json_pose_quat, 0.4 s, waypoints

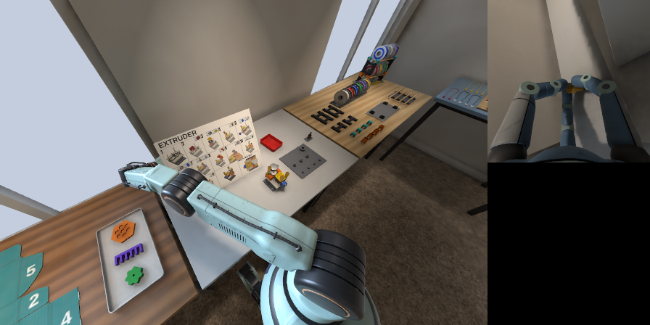R 667 100 814, 31 -83 -46, -16 44 -89, 10, tips 0 -10 143, 14 5 145, -14 5 145. Base. Head -36 51. Camera 37 165 1463, 51 -37 -78, -59 -81 0
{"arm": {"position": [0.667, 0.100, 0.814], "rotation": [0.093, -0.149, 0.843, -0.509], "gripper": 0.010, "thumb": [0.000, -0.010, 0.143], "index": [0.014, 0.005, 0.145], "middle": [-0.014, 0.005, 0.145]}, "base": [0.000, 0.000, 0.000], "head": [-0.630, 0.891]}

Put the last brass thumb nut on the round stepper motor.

{"arm": {"position": [0.655, 0.129, 0.831], "rotation": [0.009, -0.328, 0.775, -0.540], "gripper": 0.000, "index": [0.004, 0.003, 0.141], "middle": [-0.004, 0.003, 0.141]}, "head": [-0.628, 0.891]}
